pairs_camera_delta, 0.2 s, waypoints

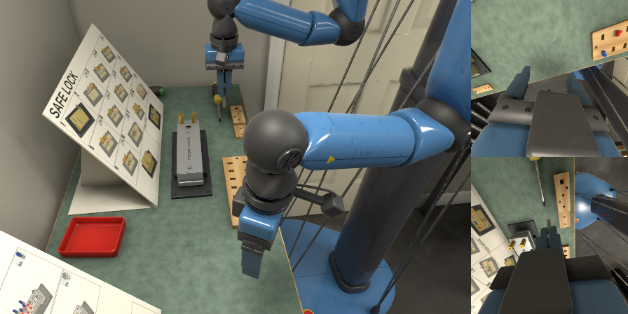R -30 -180 871, -2 74 67, 99 -7 11, 7. L 41 148 527, -2 74 67, 37 -61 70, 75. Base. Camera 575, 2 -74 -67

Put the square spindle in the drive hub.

R: position x=-22 y=+30 z=-34 rotation rx=-0.4 ry=+0.0 rz=+0.0 grip=-7 | L: position x=+0 y=+0 z=+0 | base forward=+0 left=+0 turn_left=+0.0
